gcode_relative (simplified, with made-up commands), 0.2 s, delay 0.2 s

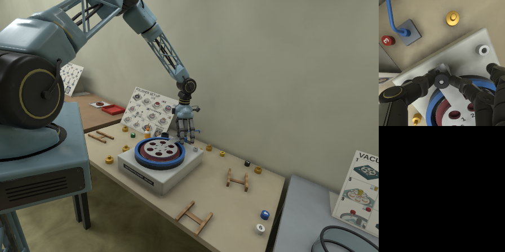R 667 356 153, 1 0 -100, -13 -99 0, 26, tips 0 -26 175, 30 94 176, 0 23 178, -30 94 176. Base. Camera 162 -456 630, 52 75 -41, 85 -51 13

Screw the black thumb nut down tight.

G91 G1 X0.7 Y0.0 Z0.1 A-0.1 B0.2 C2.7 S27.6
M100 (middle) 0.0 1.0 -0.5
